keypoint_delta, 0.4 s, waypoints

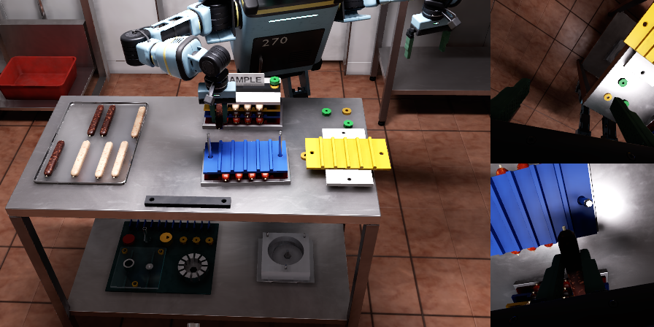R -113 1065 1336, 0 100 1, -100 0 -1, 23. L 534 937 1486, 0 100 -1, -96 0 -29, 110. Base. Camera 1228, -2 69 73, 100 3 0

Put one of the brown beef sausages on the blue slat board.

R606537418496499500505499501 L500500500 B500500500
